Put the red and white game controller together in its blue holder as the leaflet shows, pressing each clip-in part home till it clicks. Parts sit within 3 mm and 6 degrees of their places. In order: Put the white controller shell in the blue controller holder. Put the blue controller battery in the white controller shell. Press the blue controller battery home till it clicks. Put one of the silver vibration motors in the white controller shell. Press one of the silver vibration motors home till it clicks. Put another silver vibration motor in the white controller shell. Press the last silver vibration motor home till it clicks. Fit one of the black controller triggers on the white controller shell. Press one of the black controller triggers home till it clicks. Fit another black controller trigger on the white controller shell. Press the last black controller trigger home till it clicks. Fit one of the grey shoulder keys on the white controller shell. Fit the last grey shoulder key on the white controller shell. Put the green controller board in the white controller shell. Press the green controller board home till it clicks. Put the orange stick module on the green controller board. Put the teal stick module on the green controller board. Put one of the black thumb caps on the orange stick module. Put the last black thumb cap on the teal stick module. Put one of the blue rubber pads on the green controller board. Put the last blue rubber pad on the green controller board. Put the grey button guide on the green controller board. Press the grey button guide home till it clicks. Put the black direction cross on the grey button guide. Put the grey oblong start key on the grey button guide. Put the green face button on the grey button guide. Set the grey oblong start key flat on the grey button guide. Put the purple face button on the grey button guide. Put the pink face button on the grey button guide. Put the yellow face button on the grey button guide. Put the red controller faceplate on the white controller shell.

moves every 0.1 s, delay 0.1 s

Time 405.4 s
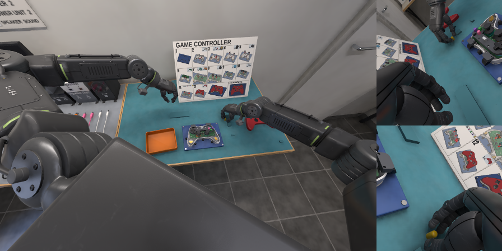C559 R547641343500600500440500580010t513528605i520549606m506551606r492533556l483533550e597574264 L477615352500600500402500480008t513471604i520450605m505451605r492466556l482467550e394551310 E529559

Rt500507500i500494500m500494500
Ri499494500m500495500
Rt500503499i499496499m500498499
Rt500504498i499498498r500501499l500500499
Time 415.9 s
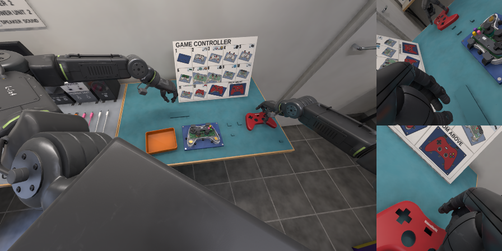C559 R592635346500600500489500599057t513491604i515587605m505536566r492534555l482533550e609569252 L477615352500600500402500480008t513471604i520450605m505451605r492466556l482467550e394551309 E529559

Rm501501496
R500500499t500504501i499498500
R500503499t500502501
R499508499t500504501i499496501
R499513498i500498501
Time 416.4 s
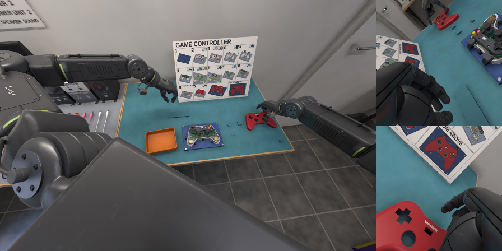C559 R592636346500600500489500599057t512492604i513586604m506537562r492534555l482533550e609570252 L477615352500600500402500480008t513471604i520450605m505451605r492466556l482467550e394551309 E529559

R499516498
R500514498t500499500
R501510499
R500505499
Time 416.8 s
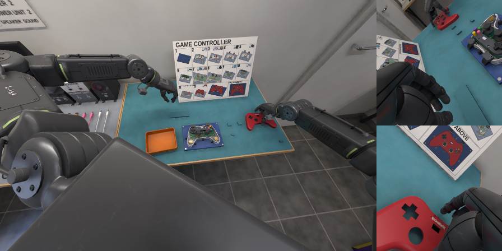C559 R592641346500600500489500599055t512493604i513585605m506537562r492534555l482533550e608572253 L477615352500600500402500480008t513471604i520450605m505451605r492466556l482467550e394551309 E529559

Rt500501500
hold
hold
hold
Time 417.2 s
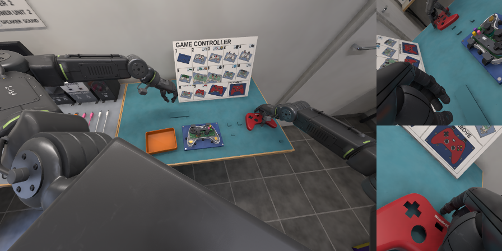C559 R591642346500600500489500599051t512496605i513583605m506537562r492534555l482533550e607573253 L477615352500600500402500480008t513471604i520450605m505451605r492466556l482467550e394551309 E529559

R500500498t500503500i500498500
Rt500505500i500495500
Rt500505500
R501501498t500505500i500496500
Rt500505500i500495500
Rt500505500i500495500
Rt500505500i500495500
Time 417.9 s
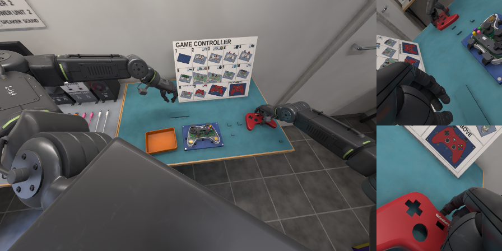C559 R592642345500600500489500599042t513502604i513577605m506537562r492534555l482533550e607573253 L477615352500600500402500480008t513471604i520450605m505451605r492466556l482467550e394551309 E529559

R500499499
Rt500510501i500491501m500500498r500500498l500500498
Rt501515500i501486500m500500497l501500498
Rr500500497
Ri501486500m500500497l501500498
Rr500500498
Rt500514500m500500497r499500498l500500498
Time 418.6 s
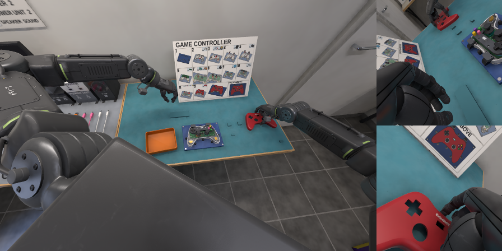C559 R592642346500600500489500599040t513503605i513576605m506537558r492534552l483533547e607573253 L477615352500600500402500480008t513471604i520450605m505451605r492466556l482467550e394551309 E529559

R500498499
R500495498m500500497r500500498l500500498
R499486498
R497475498m500500498r500501498l500501498e505485499
R488464495
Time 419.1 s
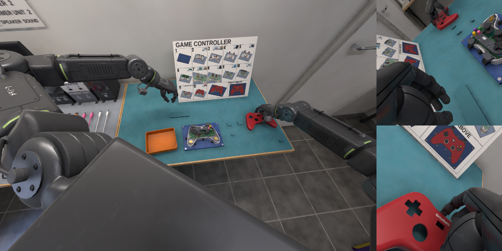C559 R591640345500600500489500599041t512503605i513576605m506537555r492534550l482533545e608571252 L477615352500600500402500480008t513471604i520450605m505451605r492466556l482467550e394551309 E529559

R473457491t501514500m500501498r500501498
R455459485
R439467480
R428476477
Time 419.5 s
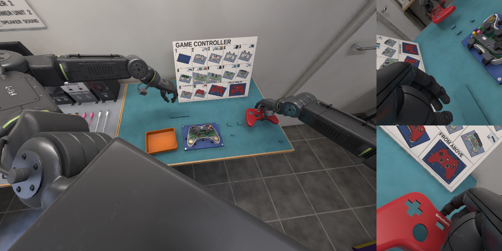C559 R579626342500600500489500599041t512503605i513576605m506538553r492535548l482534544e611565251 L477615352500600500402500480008t513471604i520450605m505451605r492466556l482467550e394551310 E529559

R422483476e492497513
R419488475500499500500r499501499l500501499e486501520
R418492475e481504525
R418494474e476507529
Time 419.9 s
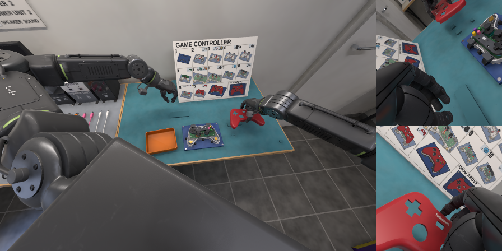C559 R557622335501600500488500599041t512503605i513576605m506538553r492536547l482534543e607565256 L477615352500600500402500480008t513471604i520450605m505451605r492466556l482467550e394551310 E529559

R419496475e471508532
R424499476
R430502477
R441506480500499501500
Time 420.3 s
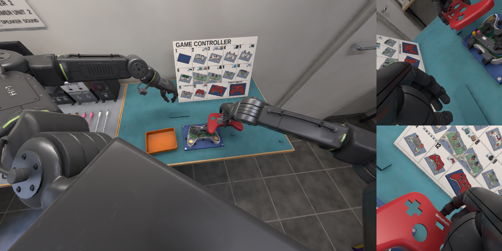C559 R528621327501600500488500599041t512503605i513576605m506538553r491536547l482535543e597568267 L477615352500600500402500480008t513471604i520450605m505451605r492466556l482467550e395551310 E529559

R453511484
R468514489
R482515493
R492511496
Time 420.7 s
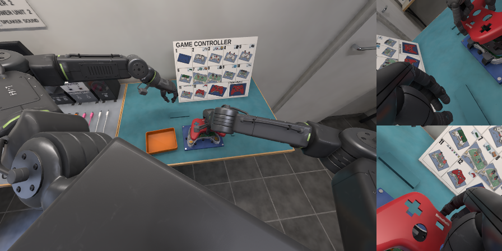C559 R516625323500600500487500599041t513503605i513576605m506538553r491536547l482535543e589573271 L477615352500600500402500480008t513471604i520450605m505451605r492466556l482467550e395551310 E529559

hold
hold
hold
hold
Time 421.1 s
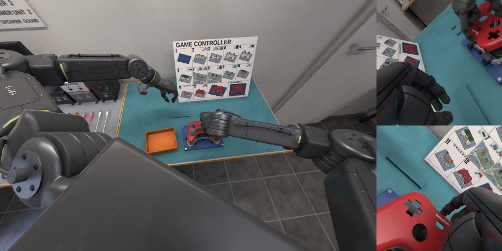C559 R515627322500600500487500599041t512503605i513576605m506538553r491536547l482535543e589574272 L477615352500600500402500480008t513471604i520450605m505451605r492466556l482467550e395551310 E529559

R501503498
R501507498e499501500
R501510498
R501512499
R500511499
